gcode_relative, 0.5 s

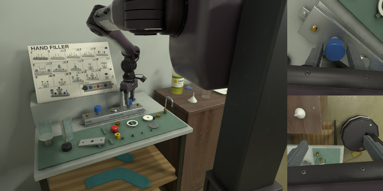R 420 -332 362, -1 0 -100, -96 -26 1, 110. L 567 151 80, 0 0 -100, -69 73 0, 45. Camera -404 382 531, 88 -28 -39, -31 -95 1

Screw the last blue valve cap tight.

T2 G91 G1 X4.2 Y-1.8 Z0.4 A0.1 B0.0 C57.7 S45.8
